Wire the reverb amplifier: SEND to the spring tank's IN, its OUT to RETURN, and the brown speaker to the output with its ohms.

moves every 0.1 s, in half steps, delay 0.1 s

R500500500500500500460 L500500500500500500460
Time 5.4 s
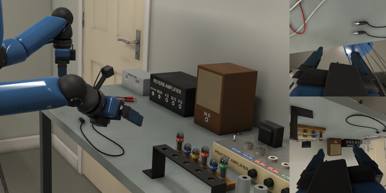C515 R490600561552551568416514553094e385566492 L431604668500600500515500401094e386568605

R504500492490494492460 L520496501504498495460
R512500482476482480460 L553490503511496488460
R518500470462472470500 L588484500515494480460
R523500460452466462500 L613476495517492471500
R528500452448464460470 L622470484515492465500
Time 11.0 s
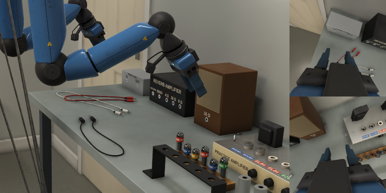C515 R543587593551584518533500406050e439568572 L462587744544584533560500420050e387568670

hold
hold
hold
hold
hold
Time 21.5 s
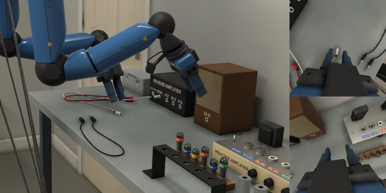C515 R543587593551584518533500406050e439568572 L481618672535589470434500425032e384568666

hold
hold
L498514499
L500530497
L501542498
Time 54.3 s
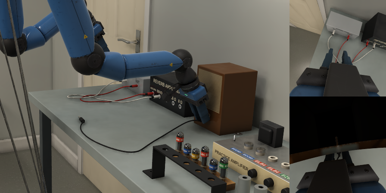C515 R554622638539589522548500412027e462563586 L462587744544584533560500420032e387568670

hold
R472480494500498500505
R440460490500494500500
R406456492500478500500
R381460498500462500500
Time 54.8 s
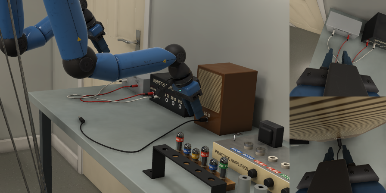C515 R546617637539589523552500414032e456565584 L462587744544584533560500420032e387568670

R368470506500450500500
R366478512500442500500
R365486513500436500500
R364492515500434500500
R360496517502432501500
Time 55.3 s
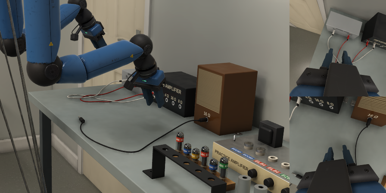C515 R510610639523589539587499451032e434568571 L462587744544584533560500420032e387568670

R360500517500430503500
R361504515499430502500
R361508515500432500500
R362518513502436501500
R368524513500442503500
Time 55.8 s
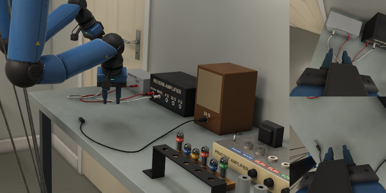C515 R472611644496589545599499512032e423567559 L462587744544584533560500420032e387568670

R392532511500458503500
R421536508502474501500
R458524503500488500500
R486508499499496502500
hold
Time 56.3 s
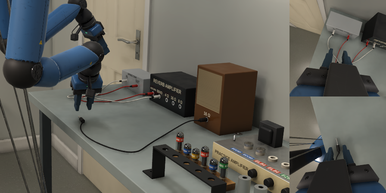C515 R451618646483589542592499539032e424565550 L462587744544584533560500420032e387568670

hold
R500514503
R499530504
R499542502
R500544500
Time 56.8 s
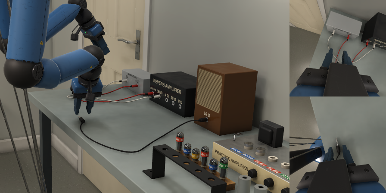C515 R451623647482589542592500539032e424566551 L462587744544584533560500420032e387568670

R500534500
R500520500500500500468
R498508499
R500502500
R500500500
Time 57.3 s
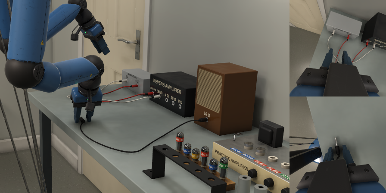C515 R451629646482589541592500539032e425566552 L462587744544584533560500420032e387568670

R500500500
hold
hold
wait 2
R508474503500504500500
R518446509500510500500
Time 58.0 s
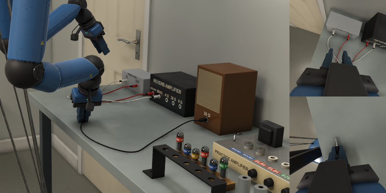C515 R451629647482589541592500539012e425566552 L462587744544584533560500420032e387568670

R543432523500528500500
R568432536500548500500
R580442543500558500500
R585456544500560500500
R587466544500562500500
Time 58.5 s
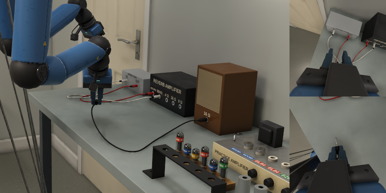C515 R464613653496589545600500507012e427567558 L462587744544584533560500420032e387568670

R587472544500562500500
R589476542501562498500
R589480542500562497500
R590482543498562499500
R593484543500562500500
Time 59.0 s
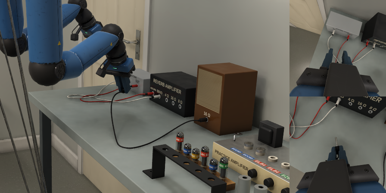C515 R489606665522589539587500450012e436568574 L462587744544584533560500420032e387568670

R596488545500560500500
R596492545500556500500
R581496539500540500500
R558498529500522500500
R531500516
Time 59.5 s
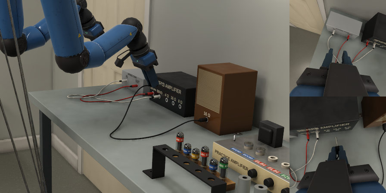C515 R514603677539589523551500414012e450564596 L462587744544584533560500420032e387568670

hold
hold
hold
hold
hold
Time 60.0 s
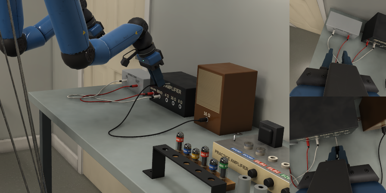C515 R518603679540589522548500412012e453562600 L462587744544584533560500420032e387568670

R500514500
R498528499
R498542499
R500554500
R502558501
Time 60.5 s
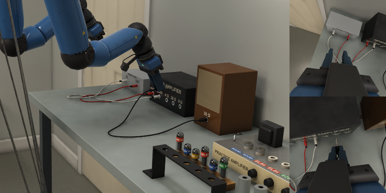C515 R518609679539589521548500412012e452562599 L462587744544584533560500420032e387568670

R506554502
R511542506
R514526508
R514512508
R512504507
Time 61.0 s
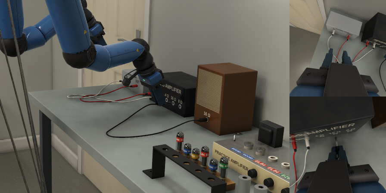C515 R521622680539589522548500412012e455561601 L462587744544584533560500420032e387568670

R512498507
R512498507
R518498509
R523498512
R523500512
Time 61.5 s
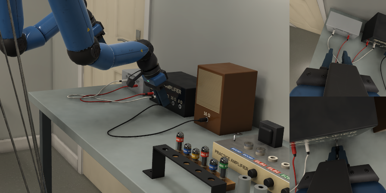C515 R525622682539589522548500412012e457559604 L462587744544584533560500420032e387568670

R526498515
R528496516
R533494520
R526496515
hold
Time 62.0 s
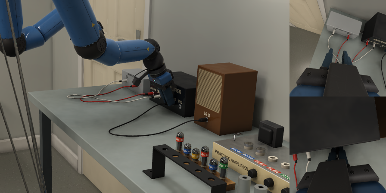C515 R529622685538590520548500412012e462556609 L461587744544584533560500420032e387568670

hold
hold
R508498506
R500498500504500495515
R498498499
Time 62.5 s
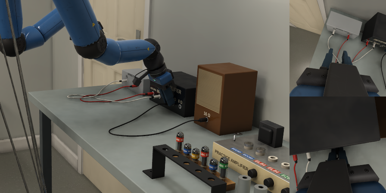C515 R529622685538590521548500412012e461556609 L461587744544584533560500420032e387568670

R498498499
hold
hold
hold
hold
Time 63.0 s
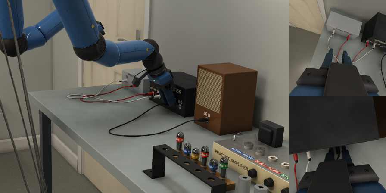C515 R529622685540589522548500412027e460557607 L462587744544584533560500420032e387568670

hold
hold
hold
R487476480500500500505
R478454456500502500500
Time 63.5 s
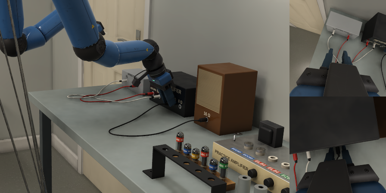C515 R529622685540589522548500412027e460557607 L462587744544584533560500420032e387568670

R485444424501504498500
R499442399502506497500
R511446383502508494500
R520454380502508494538
R526460379501508496500
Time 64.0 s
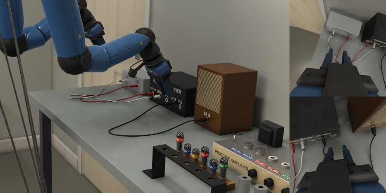C515 R527608663543588522545500410032e450565590 L462587744544584533560500420032e387568670

R528462381501508496500
R530466380502508494500
R532466379502508494500
R532466379501508496500
R532466379501508496500
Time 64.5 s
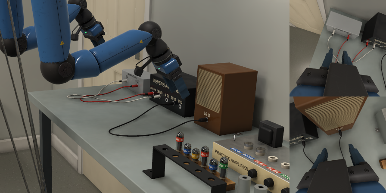C515 R534598630548585521538501408070e441568576 L462587744544584532560500420032e387568670

R532466379501506496500
R531466383500506497500
R524470398
R517474420498502499500
R509484454
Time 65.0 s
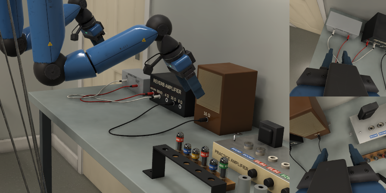C515 R541589599551584519534501406070e439568572 L462587744544584533560500420032e387568670

hold
hold
hold
hold
hold
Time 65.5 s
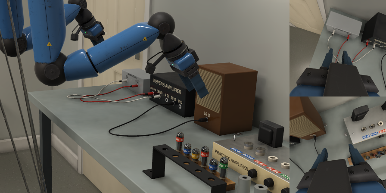C515 R543587593552584519534500406070e439568572 L462587744544584533560500420032e387568670

hold
hold
hold
hold
hold
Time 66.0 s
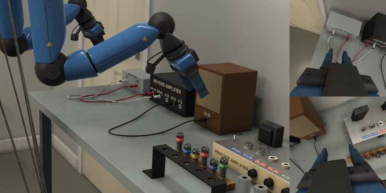C515 R543587593552584518533500406070e439568572 L462587744544584533560500420032e387568670

hold
hold
hold
hold
hold
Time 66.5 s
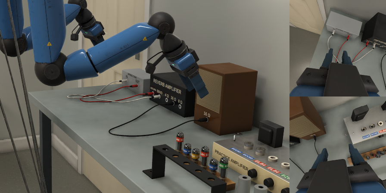C515 R543587593552584518533500406070e439568572 L462587744544584533560500420032e387568670

done
